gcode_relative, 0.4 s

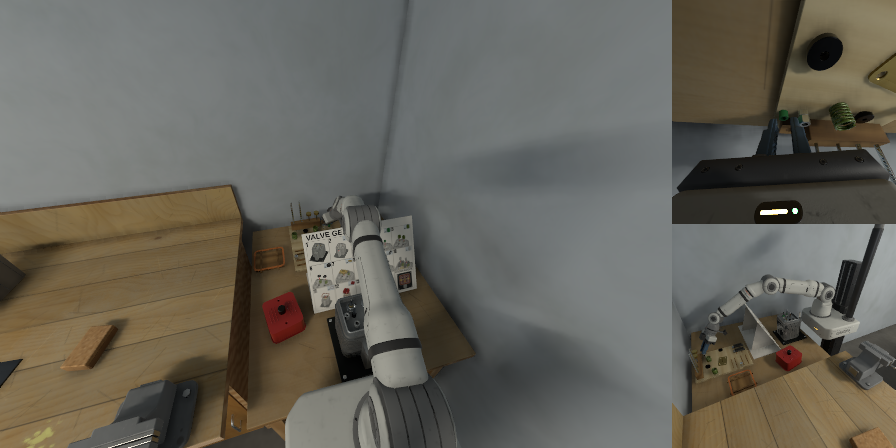R 900 -25 39, 53 17 -83, -32 95 -1, 18. Base. Camera 7 132 785, 75 -16 -64, -21 -98 0

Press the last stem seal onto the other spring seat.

G91 G1 X-0.1 Y-0.7 Z-6.7 A0.0 B0.0 C0.3 S17.9
